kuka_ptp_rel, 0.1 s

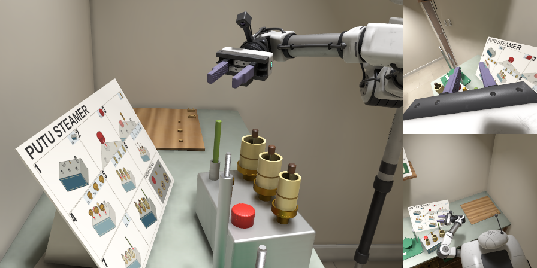R joints -91 113 83 130 144 107 -103, 645 340 316, 33 93 -18, 94 -33 0, 42. Torso joints 597. Camera 585 1030 473, 13 -92 -37, -99 -16 6

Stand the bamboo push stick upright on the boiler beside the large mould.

; hold
